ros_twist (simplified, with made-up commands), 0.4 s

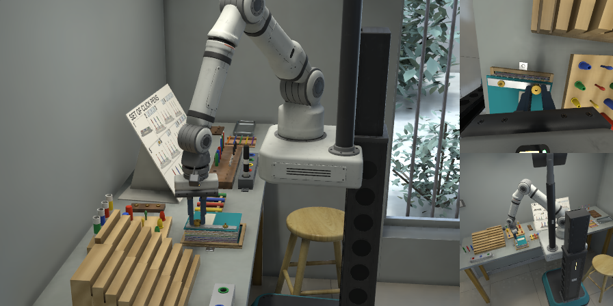R 296 434 849, 0 0 -100, 96 27 0, 18. Base. Camera -53 1874 1531, 17 -93 -32, -98 -18 0

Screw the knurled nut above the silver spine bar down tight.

twist: {linear: {x: -0.001, y: 0.001, z: 0.000}, angular: {x: -0.01, y: -0.01, z: -1.95}}
gripper: {position: 0.000}
cmd_vel: {linear: {x: 0.000, y: 0.000}, angular: {z: 0.000}}
